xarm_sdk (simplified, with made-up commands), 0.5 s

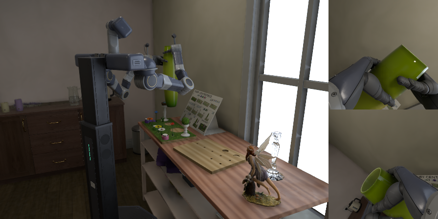R 637 111 601, 15 97 -19, 99 -15 -1, 96, tips 15 -10 123, 20 106 124, 3 100 125, -13 104 122, -28 104 102. L 631 118 539, 43 -88 -22, -90 -44 0, 96, tips 13 15 122, 20 -108 123, 3 -105 126, -14 -105 123, -28 -105 101. Base. Camera -775 -1165 638, 70 67 -25, 69 -73 -2
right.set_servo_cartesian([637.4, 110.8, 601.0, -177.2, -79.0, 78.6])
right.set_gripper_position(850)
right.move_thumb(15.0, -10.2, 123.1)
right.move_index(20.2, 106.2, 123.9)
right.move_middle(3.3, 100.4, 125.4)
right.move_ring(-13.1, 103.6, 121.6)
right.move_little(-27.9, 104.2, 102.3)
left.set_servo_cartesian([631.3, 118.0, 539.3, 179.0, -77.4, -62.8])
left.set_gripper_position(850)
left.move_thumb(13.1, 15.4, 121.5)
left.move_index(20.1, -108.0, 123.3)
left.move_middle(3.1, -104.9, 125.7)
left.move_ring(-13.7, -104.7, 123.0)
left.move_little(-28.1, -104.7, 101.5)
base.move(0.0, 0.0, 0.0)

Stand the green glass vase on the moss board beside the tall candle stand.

right.set_servo_cartesian([630.7, 114.5, 517.1, -174.2, -79.2, 76.0])
right.set_gripper_position(740)
right.move_thumb(16.0, 18.8, 127.1)
right.move_index(21.0, 94.7, 127.1)
right.move_middle(3.3, 92.7, 125.9)
right.move_ring(-12.9, 98.1, 122.9)
right.move_little(-28.0, 104.2, 102.7)
left.set_servo_cartesian([625.0, 122.8, 455.1, 178.4, -76.1, -62.2])
left.set_gripper_position(816)
left.move_thumb(15.7, -2.3, 124.2)
left.move_index(22.1, -90.3, 128.3)
left.move_middle(4.4, -91.0, 126.4)
left.move_ring(-13.3, -96.4, 124.6)
left.move_little(-28.0, -104.8, 101.4)
base.move(0.0, 0.2, 0.0)
